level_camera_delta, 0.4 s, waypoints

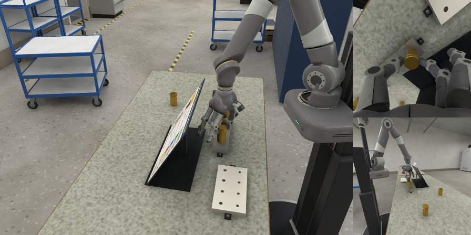R 181 736 1076, 0 100 0, -82 0 -57, 35, tips 0 -32 176, 30 96 176, 0 27 178, -30 98 175. Base. Camera 854, -1 54 84, 100 2 0

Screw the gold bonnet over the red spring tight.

R500500499500466500511t500493500i500509495m500507500r500508496 B500500500
